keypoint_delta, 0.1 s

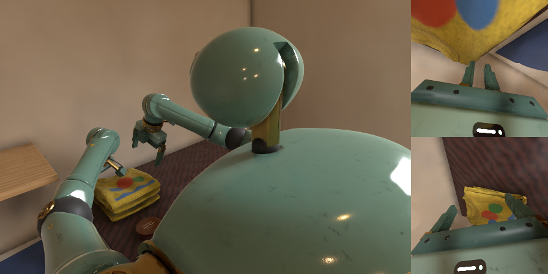R -242 344 793, -36 90 25, 75 44 -50, 110. L -427 405 697, -52 82 23, -40 1 -92, 22. Base. Camera 487, -2 35 94, 100 6 0

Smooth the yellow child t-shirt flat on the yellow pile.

R500500500497498502504502498 L502487500499499497499500497 B500500500
